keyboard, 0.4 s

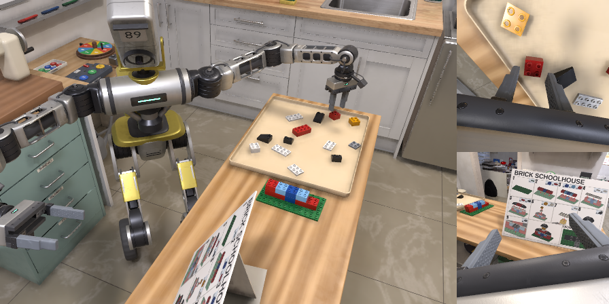R -330 605 519, 99 7 -10, -7 -33 -94, 110. L 429 760 1276, 0 100 0, -91 0 -42, 43. Base. Camera 818, 0 61 79, 100 -1 0

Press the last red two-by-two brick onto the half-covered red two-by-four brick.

L> a1 f25 s1 q5
